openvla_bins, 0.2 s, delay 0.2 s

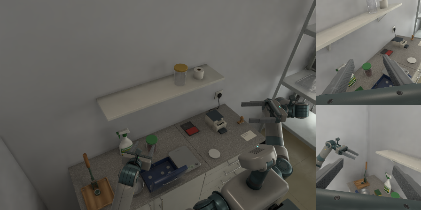R 452 35 1166, -100 3 6, 3 -55 83, 128. L -66 209 1182, 20 -31 93, 97 21 -14, 75. Camera 1500, 1 -75 -66

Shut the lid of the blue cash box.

128 128 128 128 128 128 255 123 168 152 122 145 166 149
